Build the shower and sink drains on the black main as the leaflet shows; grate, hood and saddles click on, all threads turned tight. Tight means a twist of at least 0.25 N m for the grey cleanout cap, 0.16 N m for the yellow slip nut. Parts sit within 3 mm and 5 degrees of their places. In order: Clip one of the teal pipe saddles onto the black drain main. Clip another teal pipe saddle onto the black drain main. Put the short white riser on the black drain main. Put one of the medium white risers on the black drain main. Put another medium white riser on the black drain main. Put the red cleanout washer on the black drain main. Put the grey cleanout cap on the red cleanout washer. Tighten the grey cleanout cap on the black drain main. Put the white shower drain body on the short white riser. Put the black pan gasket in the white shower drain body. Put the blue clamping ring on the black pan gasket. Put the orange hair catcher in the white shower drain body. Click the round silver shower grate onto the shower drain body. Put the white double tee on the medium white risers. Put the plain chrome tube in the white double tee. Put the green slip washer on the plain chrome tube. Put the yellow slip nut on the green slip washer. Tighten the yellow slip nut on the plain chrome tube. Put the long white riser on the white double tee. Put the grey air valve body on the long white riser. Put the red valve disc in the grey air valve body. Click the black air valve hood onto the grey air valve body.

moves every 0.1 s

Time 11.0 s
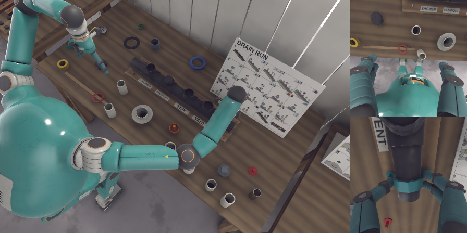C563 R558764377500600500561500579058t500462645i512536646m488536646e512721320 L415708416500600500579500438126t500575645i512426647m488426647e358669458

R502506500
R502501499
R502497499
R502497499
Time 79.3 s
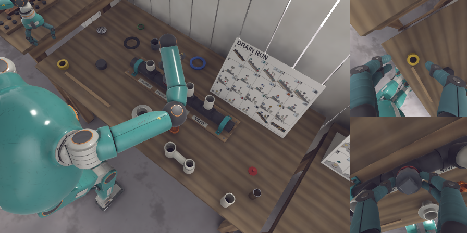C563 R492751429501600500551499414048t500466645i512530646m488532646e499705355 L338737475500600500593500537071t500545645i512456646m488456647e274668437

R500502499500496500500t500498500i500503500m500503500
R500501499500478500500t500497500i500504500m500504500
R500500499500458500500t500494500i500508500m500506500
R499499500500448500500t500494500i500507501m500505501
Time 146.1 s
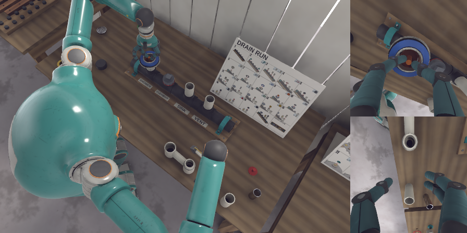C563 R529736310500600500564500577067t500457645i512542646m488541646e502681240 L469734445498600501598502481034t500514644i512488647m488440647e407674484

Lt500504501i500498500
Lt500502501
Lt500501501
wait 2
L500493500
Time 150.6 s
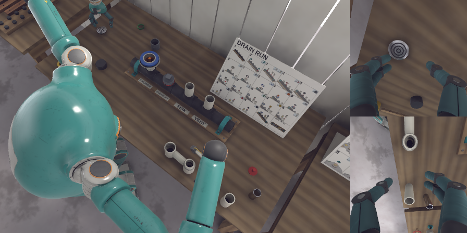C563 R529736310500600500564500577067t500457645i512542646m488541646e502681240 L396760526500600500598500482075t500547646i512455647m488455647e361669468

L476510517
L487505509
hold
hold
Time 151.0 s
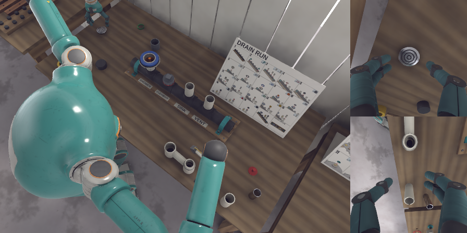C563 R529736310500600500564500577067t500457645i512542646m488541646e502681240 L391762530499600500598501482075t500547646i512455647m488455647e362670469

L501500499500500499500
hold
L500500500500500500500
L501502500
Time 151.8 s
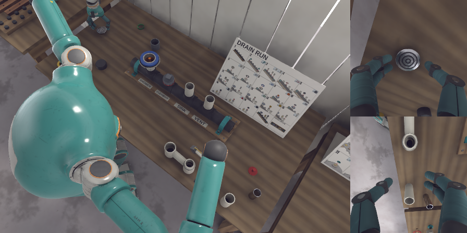C563 R529736310500600500564500577067t500457645i512542646m488541646e502681240 L392768529500600500598500482069t500543646i512458647m488457647e364672471

L501519500i500499500m500499500
L500513501
L500507500
L500504500
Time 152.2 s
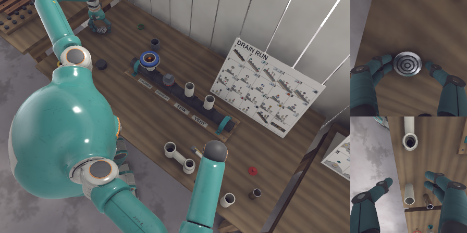C563 R529736310500600500564500577067t500457645i512542646m488541646e502681240 L392773529499600500598501482071t500545646i512457646m488457646e366674473

hold
hold
L500500500
L499498500
L499498500
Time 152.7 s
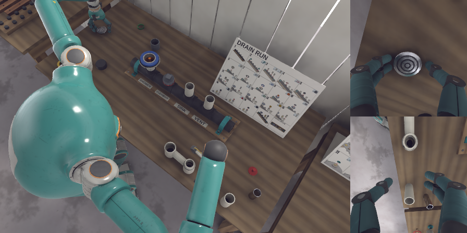C563 R529736310500600500564500577067t500457645i512542646m488541646e502681240 L392773529499600500598501482071t500545646i512457647m488456647e366674473

hold
hold
hold
Lt500496500i500504500m500504500
Lt500488500i500512500m500512500
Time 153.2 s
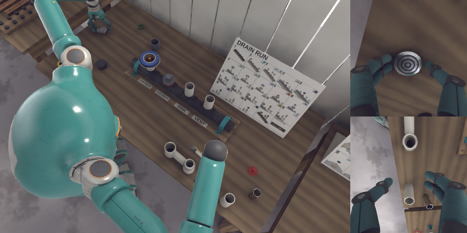C563 R529736310500600500564500577067t500457645i512542646m488541646e502681240 L392773529500600500598500482070t500544646i512457647m488457647e365673472

Lt500488500i500512500m500512500
Lt500489500i500511500m500512500
Lt500497499i500502499m500502499
Lt500490498i500506499m500506499
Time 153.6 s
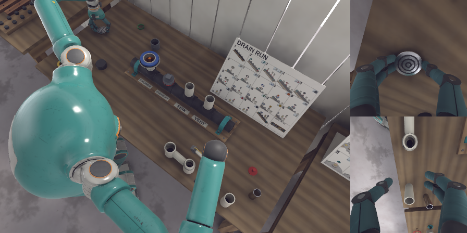C563 R529736310500600500564500577067t500457645i512542646m488541646e502681240 L392773529500600500598500482053t500536646i512466647m488466647e365673472

Lt500484496i500511498m500510498
Li500511498m500511498
Lt500483496i500514497m500514497
Lm500515497
hold
Lm500514498
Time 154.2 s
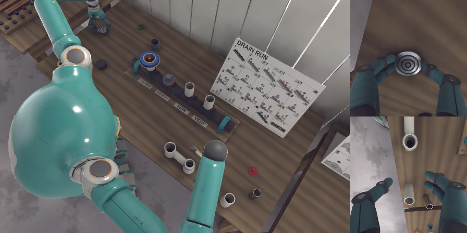C563 R529736310500600500564500577067t500457645i512542646m488541646e502681240 L392773529500600500598500482051t500534645i512466646m488466646e365673472

hold
L500497500
L500487500
L501475498
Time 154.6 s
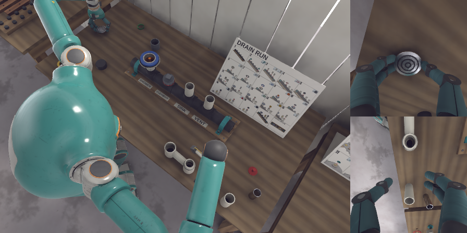C563 R529736310500600500564500577067t500457645i512542646m488541646e502681240 L392772529500600500598500481051t500534645i512466646m488466647e365673472

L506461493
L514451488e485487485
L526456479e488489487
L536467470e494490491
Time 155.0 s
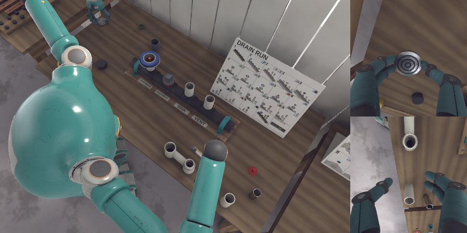C563 R529736310500600500564500577067t500457645i512542646m488541646e502681240 L398752524500600501598500482051t500534645i512466646m488466647e359667466

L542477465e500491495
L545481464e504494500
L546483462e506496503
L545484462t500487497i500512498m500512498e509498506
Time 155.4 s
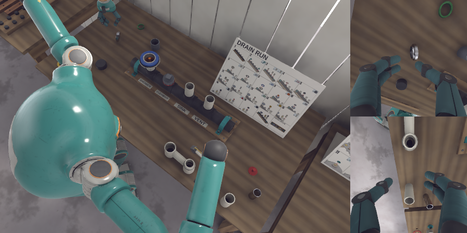C563 R529736310500600500564500577067t500457645i512542646m488541646e502681240 L417743508500600501598500482025t500520642i512477644m488477645e360664465

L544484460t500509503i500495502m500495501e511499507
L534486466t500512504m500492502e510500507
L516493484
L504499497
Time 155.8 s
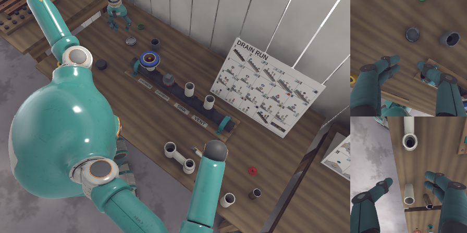C563 R529736310500600500564500577067t500457645i512542646m488541646e502681240 L431737495500600501598500481037t500528645i512474646m488473646e363664467

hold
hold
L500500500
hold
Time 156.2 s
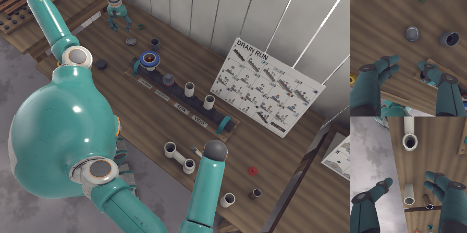C563 R529736310500600500564500577067t500457645i512542646m488541646e502681240 L431738495500600500598500482039t500529646i512473646m488472646e363664467

L500501500t500504500i500496500m500497500
L502509505t500512500i500488500m500488500
L504518510t500517500i500483500m500483500
L506527515
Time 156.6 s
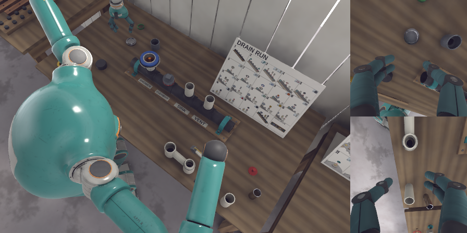C563 R529736310500600500564500577067t500457645i512542646m488541646e502681240 L432743498500600500598500482065t500542646i512460646m488460647e365664469

L508531517i500492500
L508533518
L508533518
L507530516
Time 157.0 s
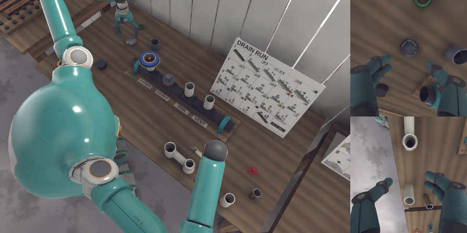C563 R529736310500600500564500577067t500457645i512542646m488541646e502681240 L435755505500600500598500481074t500546646i512455646m488455646e374667475

L505524514
L503514508
hold
L500500500
hold
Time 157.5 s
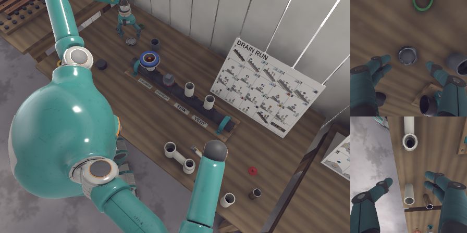C563 R529736310500600500564500577067t500457645i512542646m488541646e502681240 L437762508500600500598500481074t500546646i512455646m488455646e378669477

L500501500i500501500m500501500
L499508500t500496500i500504500m500503500
L499516499t500498500i500501500m500501500
L499521499t500495500i500504500m500504500
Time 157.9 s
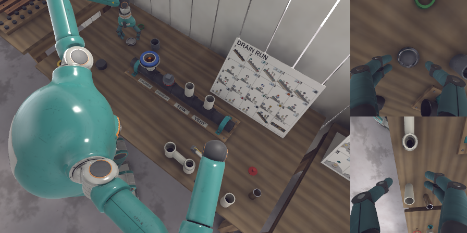C563 R529736310500600500564500577067t500457645i512542646m488541646e502681240 L436767508500600500598500481070t500544646i512457646m488456646e380669478

L500522500t500501500i500499500m500500501
L500519500t500501500m500499500
L501513500m500499500
L500506500
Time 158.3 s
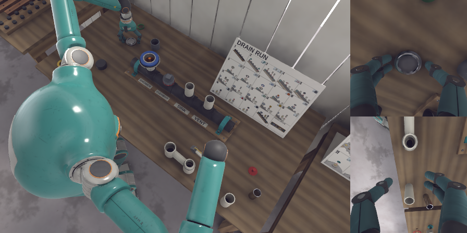C563 R529736310500600500564500577067t500457645i512542646m488541646e502681240 L436773508500600500598500482071t500544646i512457646m488456646e383671480

hold
hold
L500502500t500493500i500508500m500508500
L500500500t500488500i500512500m500512500
Lt500488500i500512500m500512500
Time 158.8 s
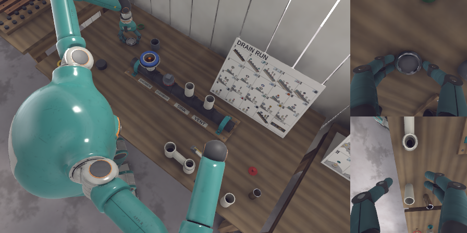C563 R529736310500600500564500577067t500457645i512542646m488541646e502681240 L436773508500600500598500482055t500536646i512464646m488464646e383671480

Lt500497500i500502500m500502500
Lt500497499i500501500m500501500
Lt500493498i500504499m500504499
Lt500491498i500507499m500507499
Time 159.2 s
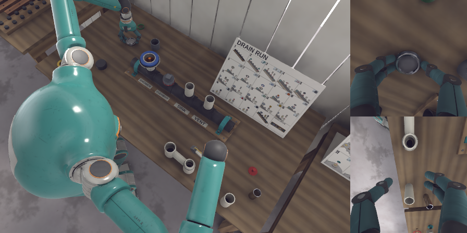C563 R529736310500600500564500577067t500457645i512542646m488541646e502681240 L436773508500600500598500481053t500535645i512465646m488464646e383671480

hold
R500499501t500496500i500504500m500505500 L500499500t500491498i500509499m500509499
R499494505503501502500 L500492500
R498487511507502505500 L500484500t500490498
R496480518511503508500 L500477500499501498500m500507499e486497494
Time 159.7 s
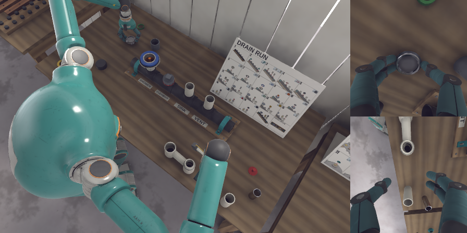C563 R528733312497600505565499576075t500454645i512545646m488545646e502681240 L436770508500600500598500481051t500534645i512466646m488466646e381670479

R495476524514503510500 L499472501496503496500
R495475528515503511500 L499464501493505492500
R495477530515503512500 L499456501492507489500
R494480530515504511500 L499453500491508488500
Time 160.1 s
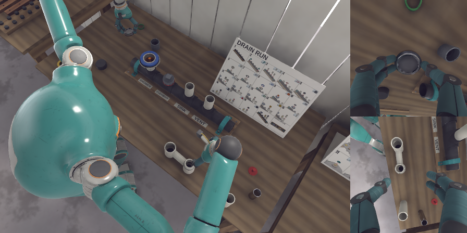C563 R526722326480594529570494571075t500453645i512545646m488546646e504681243 L436752508513599490595485474051t500534645i512466646m488466646e373668475

R494482532515504511500 L499452500490508488500e483502492
R494485533515504511500 L501452499490508487500e487505495
R494488534514504511500 L504454496490508487500e493504498
R494490535515504511500 L507454492490509488500e497503500
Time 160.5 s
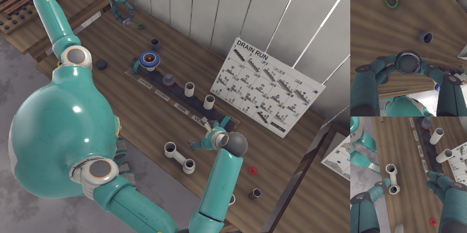C563 R522715341468581549576491564075t500453645i512545646m488546646e508684247 L438731507528592473587463467051t500534645i512466646m488466646e367669472

R494492536515503511500 L510457488490509488500e500504502
R493494537515504511500 L515460483490508488500
R493496537515504511500 L520465478490508488500
R493496537516504511500e507516510 L524470474490508487500
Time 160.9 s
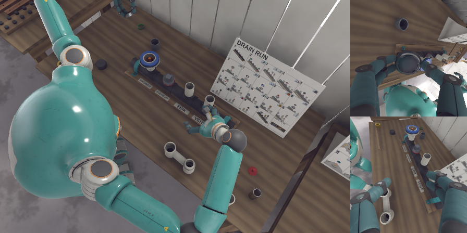C563 R519712358459562567581490558075t500453645i512545646m488546646e512690251 L445714498540580456574443463051t500534645i512466646m488466646e367670473

R494497537516504511500 L526476471489508487500
R494497537515504511500 L528482468489508488500
R493497537515504511500 L531487467490508488500
R493497537515504511500 L531492467490508487500e509507506
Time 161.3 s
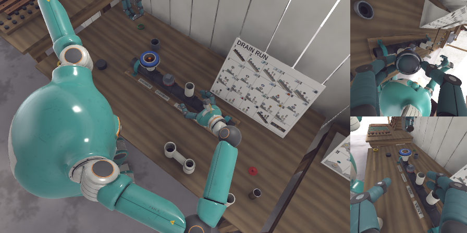C563 R516710375455538581586492551075t500453645i512545646m488546646e515699257 L458707484547564439558426466051t500534645i512466646m488466646e370671475

R493497537515504511500 L532495466490508487500
R493497537515504511500 L532497466490508488500
R493497537515504511500 L532497465490508487500
R493498537515504511500e499541530 L532498465490508487500
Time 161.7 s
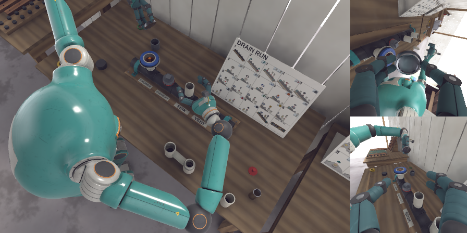C563 R513708389456515588589496545075t500453645i512545646m488546646e517713267 L470705470549547427541413471051t500534645i512466646m488466646e376673478

R493497538515504511500 L532497465490508487500
R493497536512504509500 L532497466491508488500
R492497533508503506500 L532498466491508488500
R492497532504501503500 L532498465490508488500
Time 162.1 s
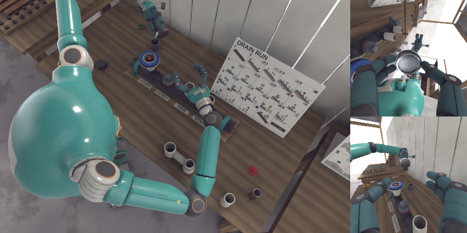C563 R510706405460493591591500540075t500453645i512545646m488546646e516728281 L484704455546527415521404480051t500534645i512466646m488466646e388673482

R491497532 L531497467490507488500
R490496533 L526498472492506490500
R489497532500501500500e504493527 L519499480494504493500
R488497528e503493524 L510499489497502496500
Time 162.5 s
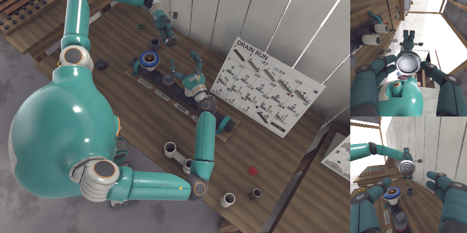C563 R506705419460491591591500540075t500453645i512545646m488546646e517727294 L495702442540510409505400491051t500534645i512466646m488466646e401674484

R490497523e501495520
R494498514500500500500e500497513
Re500498504
hold
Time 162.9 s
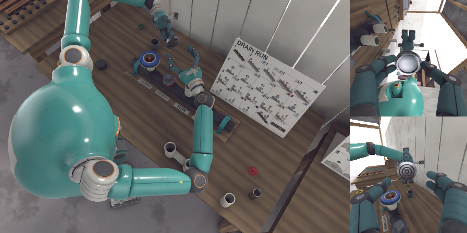C563 R503704426460491591592500540075t500453645i512545646m488546646e517726300 L496702441540509409504400492051t500534645i512466646m488466646e402674484

R500500499
R499500501t500501500i500499500m500499500
R495499506m500498500
R490497512
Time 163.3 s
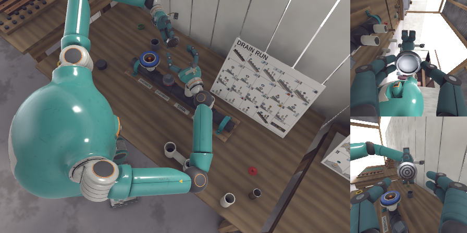C563 R502704427460491591592500540074t500454645i512545646m488545646e517725300 L496702441540509409504400492051t500534645i512466646m488466646e402674484

R489497515t500501500
R491497514
R493498513
R494499512
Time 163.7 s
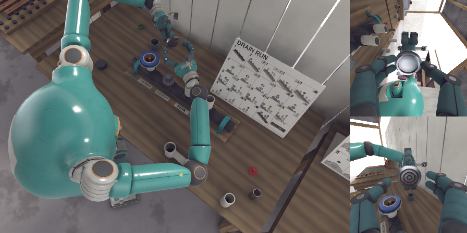C563 R498703433460491591591500540073t500455645i512545646m488544646e517724306 L496702441540509409504400492051t500534645i512466646m488466646e402674484

R495499511
R496499510
R497499506
R499500502
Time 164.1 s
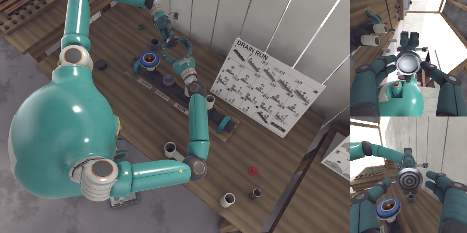C563 R496702437460491591592500540073t500455645i512545646m488544646e517723310 L496702441540509409504400492051t500534645i512466646m488466646e402674484

hold
hold
R500500501t500509500i500491500m500491500
R499500502t500512500i500488500m500488500
Rt500512500i500488500m500488500
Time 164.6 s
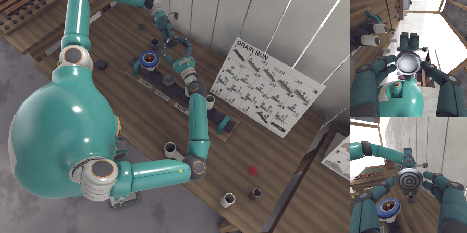C563 R496702437460491591592500540056t500463645i512536646m488536646e517723310 L496702441540509409504400492051t500534645i512466646m488466646e402674484

Rt500501500i500499500m500499500
Rt500503500i500498500m500497500
Rt500510498i500494499m500492499
Rt500516496i500489498m500488498
Ri500489498m500488498
Rt500516497i500486498m500485498 Lt500493499i500506499m500506499
Rt500516497 Lt500498500i500502500m500502500
Lt500501500i500499500m500499500
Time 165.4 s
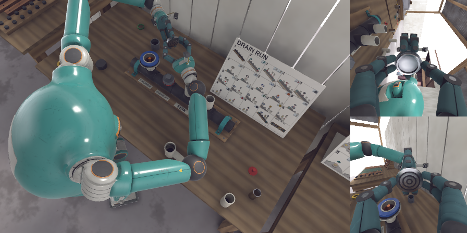C563 R496702437460491591592500540051t500466645i512534646m488534647e517723310 L496702441540509409504400492053t500536645i512465646m488465646e402674484

Rt500516496 Lt500502500i500498500m500498500
Lt500503500i500497500m500497500
Lt500504500i500496500m500496500
Lt500507500i500493500m500493500
Lm500495500
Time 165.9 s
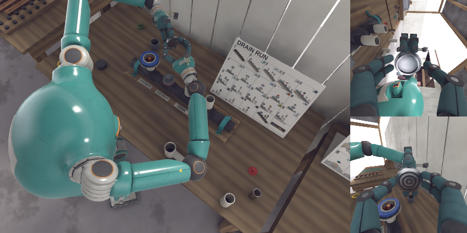C563 R496702437460491591592500540051t500466645i512533647m488534647e517723310 L496702441540509409504400492065t500542645i512460646m488459646e402674484

hold
hold
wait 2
R501500498 L499500502
R505502489 L495500512
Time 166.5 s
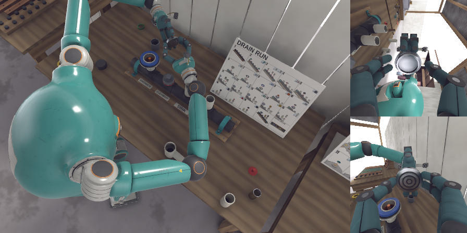C563 R496702437460491591592500540051t500466645i512533647m488534647e517723310 L496702442540509409504400492069t500544645i512457646m488458646e402674484

R510504479 L492500523
R513508472498500499500e505500472 L493505532502500500500
R513511472495499497500 L497512535505500502500
R509510480489497493500 L501516532512500506500
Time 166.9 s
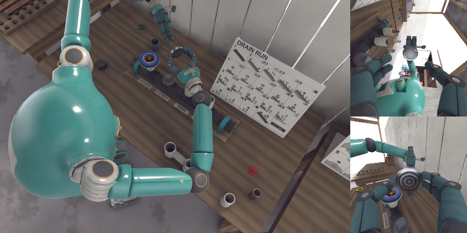C563 R502707425459498591591499541051t500466645i512533647m488534647e518723299 L493706456540515410506401486069t500544645i512457646m488458646e403675484

R505507488484496489500 L505516527519500509500e511495499
R504505492482496487500 L506516525523500510500e513491498
R505505492481497488500 L507517525524500510500e513493498
R505505492481497487500 L507517525524500510500
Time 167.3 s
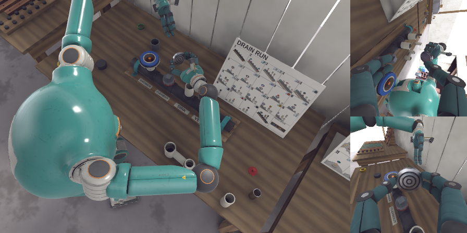C563 R504710421457530585588495547051t500466645i512533647m488534647e523703297 L496714468535550420520413455069t500544645i512457646m488458646e408673483

R504506493481496487500 L507517525524500511500
R503507494481496488500 L507517524524499511500
R503506493481496488500 L507518524523499510500
R503506493481497487500e495463517 L507518524523500510500
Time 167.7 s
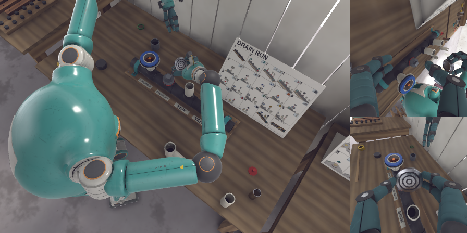C563 R505714417461560570584493554051t500466645i512533647m488534647e523686301 L498722479525578443532438428069t500544645i512457646m488458646e415671482

R503506494481497487500e493463518 L507519524524500511500
R503506494481496488500 L507518523524500510500
R503506493481496488500 L507518523524500510500
R502508493481497487500 L507519524523500510500
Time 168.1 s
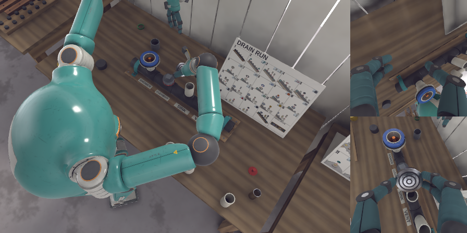C563 R507717414471583547580494560051t500466645i512533647m488534647e520672310 L501731490511596474538472412069t500544645i512457646m488458646e424668480

R502507494482497487500 L507518523522499510500e523495492
R503508494481496487500 L506515519519499508500e520494492
R503508494481496488500 L504511514515500506500
R502508494481496488500 L502506508508500503500
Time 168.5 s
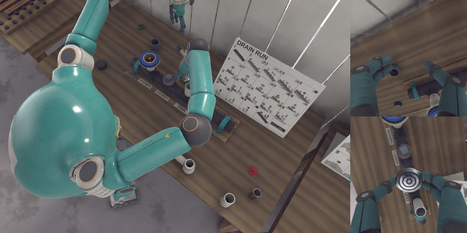C563 R509721410486597521575497566051t500466645i512533647m488534647e514665322 L503736498501600499540499408069t500544645i512457646m488458646e432667477

R502508494482497488500e482488530 L500502502503500501500
R501506495485497490500e483489525 L500500500
R501505497489498492500
R501503498
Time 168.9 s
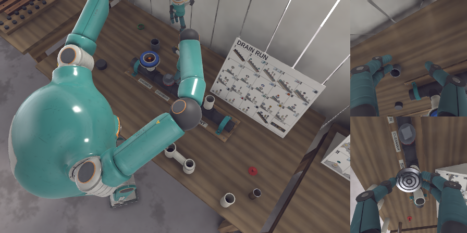C563 R510724408500600500573500569051t500466645i512533647m488534647e507661332 L503736499500600500540500408069t500544645i512457646m488458646e432667477

hold
R500500499500500500500
hold
B500500501
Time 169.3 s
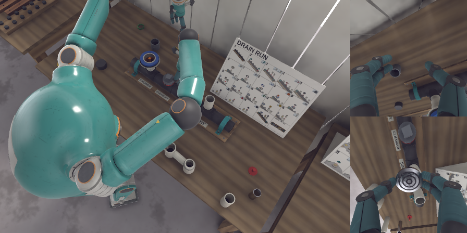C563 R510724408500600500573500569051t500466645i512533647m488534647e507660333 L503736498500600500540500408069t500544645i512457646m488458646e432667477

B498502510
B495506526
B492510543
B490513556
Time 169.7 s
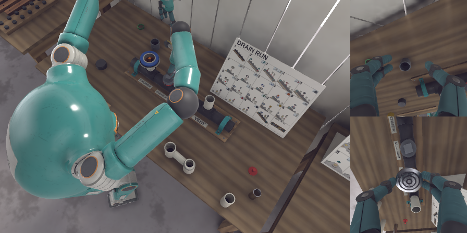C563 R501724419500600500566500575051t500466645i512533647m488534647e505660342 L485737509500600500549500413069t500544645i512457646m488458646e420667480

B489514562
B489513560
B490512552
B493509540
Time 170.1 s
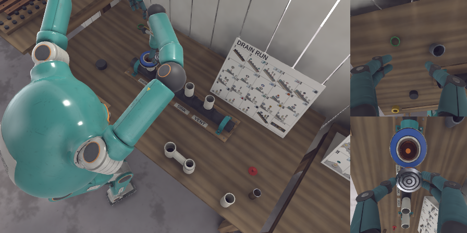C563 R479724439500600500552500585051t500466645i512533647m488534647e497660364 L449736525501600500563500422069t500544645i512457646m488458646e389667485

R501500500 B496505522
hold
hold
hold
